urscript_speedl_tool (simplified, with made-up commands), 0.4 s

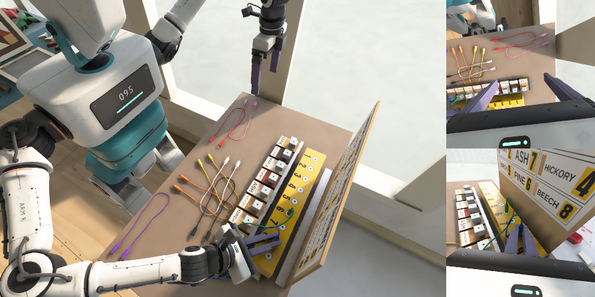R 115 693 184, 79 51 33, 38 0 -92, 12. L 119 495 653, 0 100 0, 54 0 84, 128. Base. Camera 788, -3 80 60, 100 4 0

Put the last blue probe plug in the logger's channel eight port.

right: speedl(in_tool([-0.002, 0.000, 0.003, 0.00, 0.00, 0.00]), a=5)
right: rq_move(202)
left: speedl(in_tool([0.000, 0.000, 0.000, 0.00, 0.00, 0.00]), a=5)
left: rq_move(0)
set_base([0.000, 0.000, 0.000])
